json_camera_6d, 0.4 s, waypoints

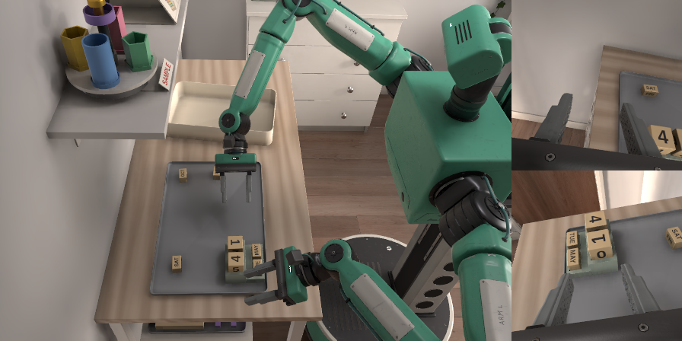R -53 76 1161, 2 99 -10, -100 2 -6, 54. L -11 255 938, -89 34 31, -5 -74 67, 54. Base. Camera 1060, 4 -67 -75
{"right": {"position": [-0.053, 0.076, 1.161], "rotation": [0.053, -0.099, -0.994, -0.998, 0.019, -0.056], "gripper": 0.054}, "left": {"position": [-0.011, 0.255, 0.938], "rotation": [-0.463, -0.576, -0.674, -0.051, -0.741, 0.669], "gripper": 0.054}, "base": [0.000, 0.000, 0.000]}

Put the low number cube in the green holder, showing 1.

{"done": true}
